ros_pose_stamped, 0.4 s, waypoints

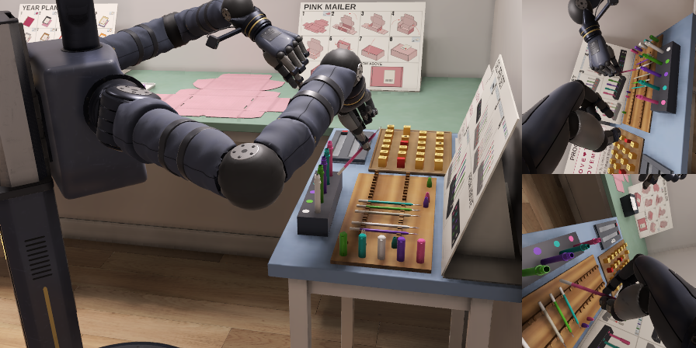R 510 -312 152, 42 -14 -90, 34 94 1, 0, tips 15 39 124, 16 56 125, 6 43 67, -10 41 60, -21 40 54. L 491 -79 227, 43 -22 -87, 3 97 -23, 9, tips 15 -30 124, 15 -63 125, 6 -44 74, -10 -40 66, -21 -39 60. Base. Camera -205 -1308 615, 40 83 -39, 89 -45 -5
right_pose: {position: {x: 0.5098, y: -0.3118, z: 0.1523}, orientation: {x: 0.172, y: 0.958, z: -0.034, w: 0.225}}
right_gripper: {position: 0.0000}
right_thumb: {thumb_x: 0.0151, thumb_y: 0.0390, thumb_z: 0.1236}
right_index: {index_x: 0.0161, index_y: 0.0557, index_z: 0.1254}
right_middle: {middle_x: 0.0062, middle_y: 0.0434, middle_z: 0.0675}
right_ring: {ring_x: -0.0098, ring_y: 0.0412, ring_z: 0.0599}
right_little: {little_x: -0.0214, little_y: 0.0401, little_z: 0.0544}
left_pose: {position: {x: 0.4907, y: -0.0793, z: 0.2267}, orientation: {x: -0.010, y: 0.968, z: -0.118, w: 0.220}}
left_gripper: {position: 0.0090}
left_thumb: {thumb_x: 0.0148, thumb_y: -0.0297, thumb_z: 0.1245}
left_index: {index_x: 0.0154, index_y: -0.0633, index_z: 0.1251}
left_middle: {middle_x: 0.0063, middle_y: -0.0441, middle_z: 0.0744}
left_ring: {ring_x: -0.0098, ring_y: -0.0400, ring_z: 0.0659}
left_little: {little_x: -0.0214, little_y: -0.0390, little_z: 0.0598}
base: {forward: 0.0000, left: 0.0000, turn_left: 0.000}

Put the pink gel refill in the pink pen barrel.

right_pose: {position: {x: 0.5059, y: -0.2714, z: 0.1854}, orientation: {x: 0.106, y: 0.931, z: -0.024, w: 0.349}}
right_gripper: {position: 0.0004}
right_thumb: {thumb_x: 0.0171, thumb_y: 0.0430, thumb_z: 0.1226}
right_index: {index_x: 0.0172, index_y: 0.0512, index_z: 0.1237}
right_middle: {middle_x: 0.0061, middle_y: 0.0434, middle_z: 0.0674}
right_ring: {ring_x: -0.0099, ring_y: 0.0413, ring_z: 0.0595}
right_little: {little_x: -0.0210, little_y: 0.0401, little_z: 0.0545}
left_pose: {position: {x: 0.4905, y: -0.0793, z: 0.2269}, orientation: {x: -0.010, y: 0.968, z: -0.118, w: 0.221}}
left_thumb: {thumb_x: 0.0148, thumb_y: -0.0295, thumb_z: 0.1243}
left_index: {index_x: 0.0153, index_y: -0.0638, index_z: 0.1252}
left_middle: {middle_x: 0.0062, middle_y: -0.0440, middle_z: 0.0743}
left_ring: {ring_x: -0.0099, ring_y: -0.0401, ring_z: 0.0653}
left_little: {little_x: -0.0209, little_y: -0.0390, little_z: 0.0590}
